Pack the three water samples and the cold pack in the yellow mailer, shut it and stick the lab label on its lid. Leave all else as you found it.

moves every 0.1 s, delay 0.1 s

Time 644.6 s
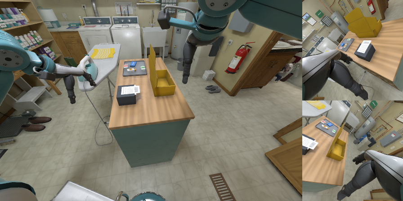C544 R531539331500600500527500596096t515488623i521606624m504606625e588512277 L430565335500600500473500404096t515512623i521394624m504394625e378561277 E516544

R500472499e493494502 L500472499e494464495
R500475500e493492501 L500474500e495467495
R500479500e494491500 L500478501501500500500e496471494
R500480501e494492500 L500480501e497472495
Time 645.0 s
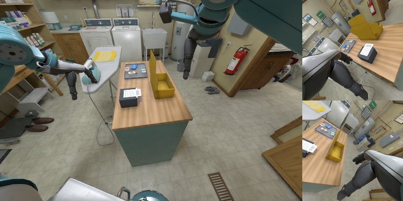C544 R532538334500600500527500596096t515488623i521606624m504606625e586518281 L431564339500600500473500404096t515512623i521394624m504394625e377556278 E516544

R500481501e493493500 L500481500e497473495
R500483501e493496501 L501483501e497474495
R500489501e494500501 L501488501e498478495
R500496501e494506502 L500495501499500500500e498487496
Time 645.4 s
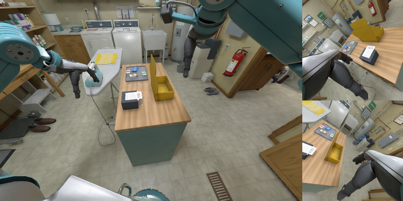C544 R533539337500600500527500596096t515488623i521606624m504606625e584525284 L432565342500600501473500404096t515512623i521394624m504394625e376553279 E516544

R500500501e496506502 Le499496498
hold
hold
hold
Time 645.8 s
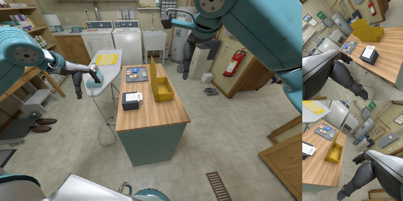C544 R533541338500600500527500596096t515488623i521606624m504606625e583528285 L432567342500600499473499404096t515512623i521394624m504394625e376553278 E516544

E497500
E479501
E449503
E418505
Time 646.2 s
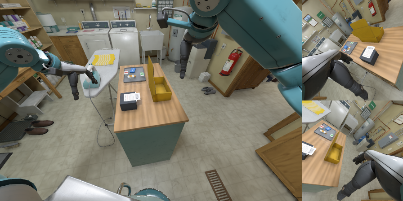C544 R524540340500600500519500598096t515488623i521606624m504606625e579528291 L423566336500600500481500402096t515512623i521394624m504394625e373553268 E511544

E397506
E394506
E410505
E442503
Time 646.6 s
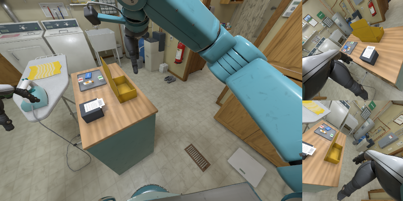C546 R475540340500600500476500597096t515488623i521606624m504606625e545527319 L386566293500600500524500403096t515512623i521394624m504394625e369553210 E486546

hold
hold
hold
hold
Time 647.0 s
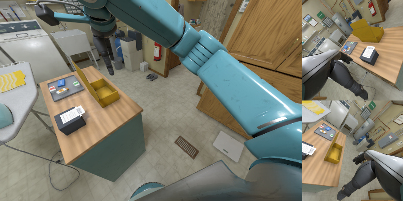C546 R465540337500600500466500594096t515488623i521606624m504606625e536527323 L380566281500600500534500406096t515512623i521394624m504394625e371553197 E480546

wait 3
B500498502
B501494506
B503489510
B504484514
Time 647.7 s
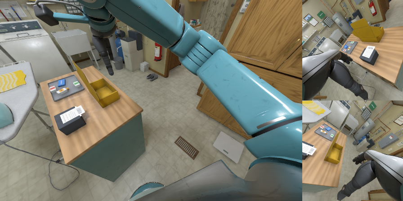C546 R465540337500600500466500594096t515488623i521606624m504606625e536527323 L380566281500600500534500406096t515512623i521394624m504394625e372553197 E480546

B504479519
B505475523
B507471527
B508466531
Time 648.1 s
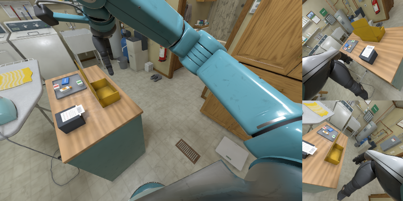C546 R465540337500600500466500594096t515488623i521606624m504606625e536527323 L380566281500600500534500406096t515512623i521394624m504394625e372553197 E480546

B509462535
B510458539
B511455542
B512452545
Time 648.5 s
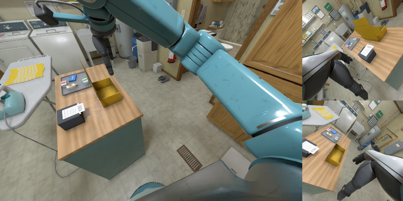C546 R465540337500600500466500594096t515488623i521606624m504606625e536527323 L380566281500600500534500406096t515512623i521394624m504394625e371553197 E480546

L500500501500500500500 B513448549
B514445552
B514442554
B515440556
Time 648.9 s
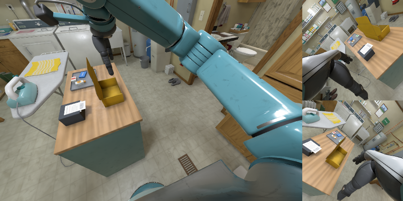C546 R465540337500600500466500594096t515488623i521606624m504606625e536527323 L380566281500600500534500406096t515512623i521394624m504394625e371553197 E480546

B516437558
B517435560
B518434562
B518432564
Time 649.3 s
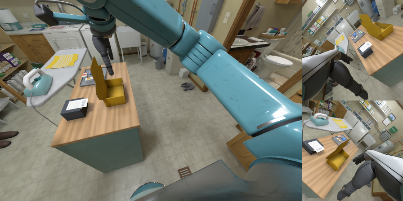C546 R465540337500600500466500594096t515488623i521606624m504606625e536527323 L380566281500600500534500406096t515512623i521394624m504394625e371553197 E480546

B518431565
B518430565
B519430566
B519430566
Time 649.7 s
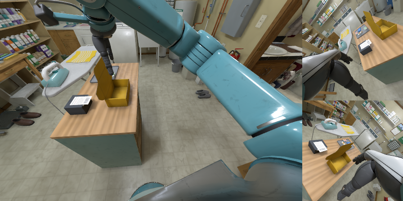C546 R465540337500600500466500594096t515488623i521606624m504606625e536527323 L380566281500600500534500406096t515512623i521394624m504394625e371553197 E480546

B519430566
B518430566
B518431565
L500500500 B518432564
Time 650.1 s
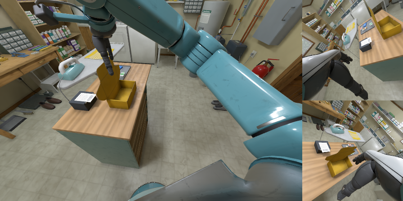C546 R465540337500600500466500594096t515488623i521606624m504606625e536527323 L380566281500600500534500406096t515512623i521394624m504394625e371553197 E480546

B518433562
B517434561
B516436559
B515439557
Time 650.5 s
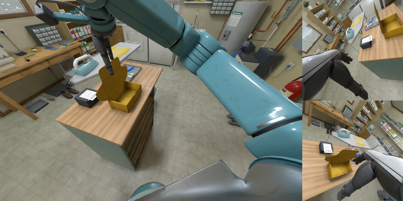C546 R465540337500600500466500594096t515488623i521606624m504606625e536527323 L380566281500600500534500406096t515512623i521394624m504394625e371553197 E480546

B515442555
B514444553
B513447549
B512450546
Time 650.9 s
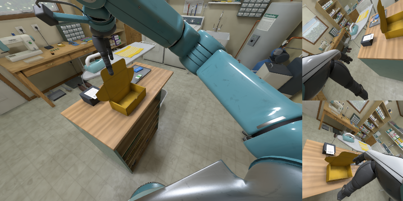C546 R465540337500600500466500594096t515488623i521606624m504606625e536527323 L380566281500600500534500406096t515512623i521394624m504394625e371553197 E480546

B512454543
B511457540
B509461536
B508465533
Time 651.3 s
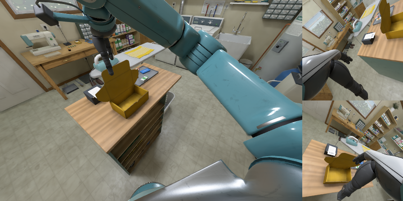C546 R465540337500600500466500594096t515488623i521606624m504606625e536527323 L380566281500600500534500406096t515512623i521394624m504394625e371553197 E480546

B507470529
B506474524
B504478520
B503483516
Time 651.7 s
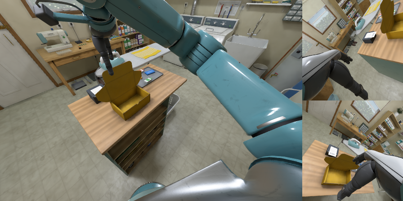C546 R465540337500600500466500594096t515488623i521606624m504606625e536527323 L380566281500600500534500406096t515512623i521394624m504394625e371553197 E480546

B503487512
B502492507
hold
hold
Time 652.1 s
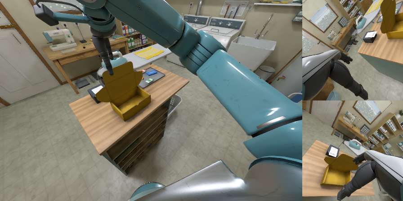C546 R465540337500600500466500594096t515488623i521606624m504606625e536527323 L380566281500600500534500406096t515512623i521394624m504394625e371553197 E480546

hold
hold
hold
hold
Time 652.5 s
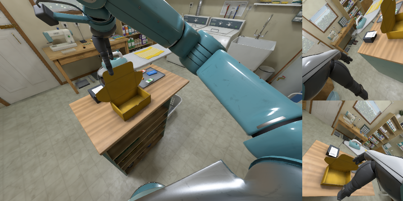C546 R465540337500600500466500594096t515488623i521606624m504606625e536527323 L380566281500600500534500406096t515512623i521394624m504394625e371553197 E480546

hold
hold
B500497503
B501491509
B502483516
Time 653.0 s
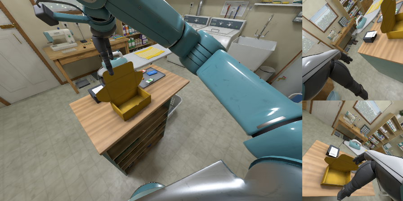C546 R465540337500600500466500594096t515488623i521606624m504606625e537527323 L380566281500600500534500406096t515512623i521394624m504394625e372553197 E480546

B503475522
B504468528
B506462535
B507456540
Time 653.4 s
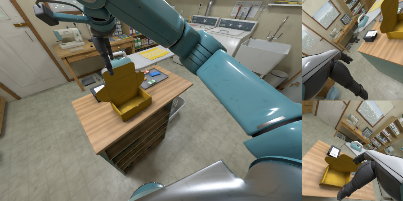C546 R465540337500600500466500594096t515488623i521606624m504606625e536527323 L380566281500600500534500406096t515512623i521394624m504394625e372553197 E480546

B507451545
B508446550
B509442554
B510438557
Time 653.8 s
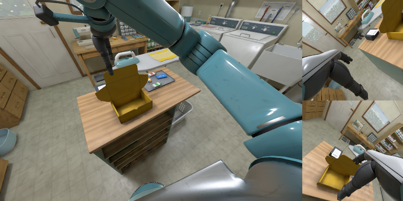C546 R465540337500600500466500594096t515488623i521606624m504606625e536527323 L380566281500600500534500406096t515512623i521394624m504394625e372553197 E480546

B511436560
B512433562
B512432563
B512431564
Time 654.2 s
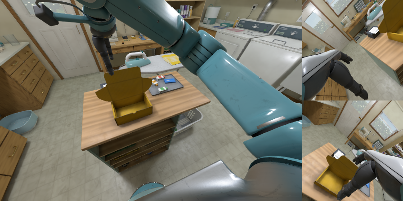C546 R465540337500600500466500594096t515488623i521606624m504606625e536527323 L380566281500600500534500406096t515512623i521394624m504394625e371553197 E480546

B511432564
B511432562
B511434561
B511437559
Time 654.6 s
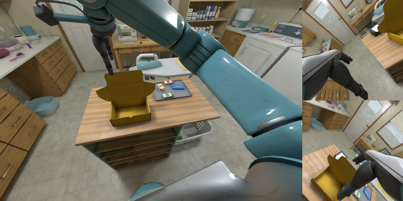C546 R465540337500600500466500594096t515488623i521606624m504606625e536527323 L380566281500600500534500406096t515512623i521394624m504394625e371553197 E480546

B510440556
B509443552
B508448548
B507453543
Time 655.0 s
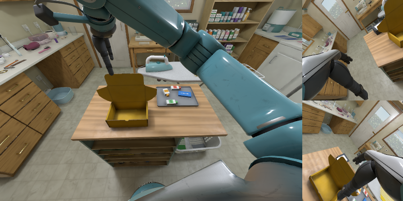C546 R464540337500600500466500594096t515488623i521606624m504606625e536527323 L380566281500600500534500406096t515512623i521394624m504394625e371553197 E480546

B506459538
B505465533
B504472527
B502479520
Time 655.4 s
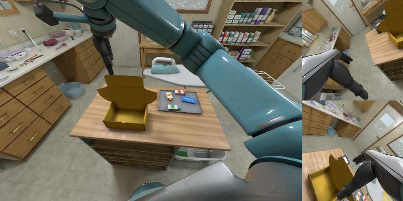C546 R464540337500600500466500594096t515488623i521606624m504606625e536527323 L380566281500600500534500406096t515512623i521394624m504394625e371553197 E480546

B501485513
B501492506
hold
hold
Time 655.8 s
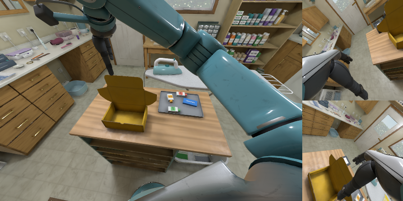C546 R464540337500600500466500594096t515488623i521606624m504606625e536527323 L380566281500600500534500406096t515512623i521394624m504394625e371553197 E480546

hold
hold
hold
hold
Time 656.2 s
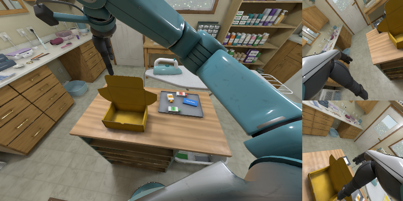C546 R465540337500600500466500594096t515488623i521606624m504606625e536527323 L380566281500600500534500406096t515512623i521394624m504394625e371553197 E480546

hold
R518515511502494498500t500501500e529499507
R537530523504488497500t500505501i500497501m500498500e558505512
R548536529504485497500t500501500i500499500e565517510
R547537528504485496500m500499500e560524504
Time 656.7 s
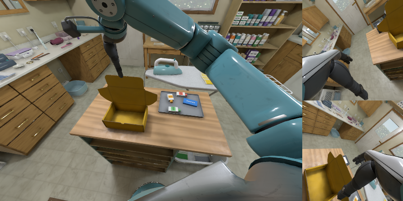C546 R475548343502600504456497590096t515491624i521604625m504605625e555530326 L380566281500600500534500406096t515512623i521394624m504394625e371553197 E480546

R544536527504486496500e555528499
R544536526504486496500e552530494
R546536527504485496500
R546535528504485497500
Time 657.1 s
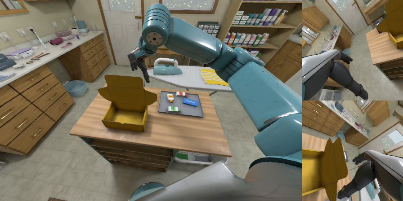C546 R494563355507599512437495578096t515490623i521605624m504605625e578542324 L380565281500600500534500406096t515512623i521394624m504394625e372552197 E480546

R545536527504486497500
R544536527505486496500
R545536527505486496500
R546536527505486496500
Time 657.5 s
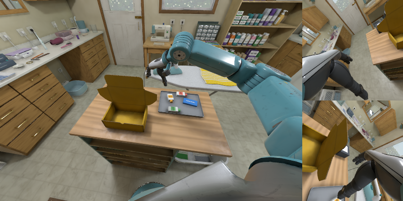C546 R514578367509598520422494562096t515489623i521605624m504605625e596549315 L380565281500600500534500406096t515512623i521394624m504394625e371553197 E480546

R545536527504485496500
R545536527504485496500
R545536528505485497500e515503487
R546536528505485497500
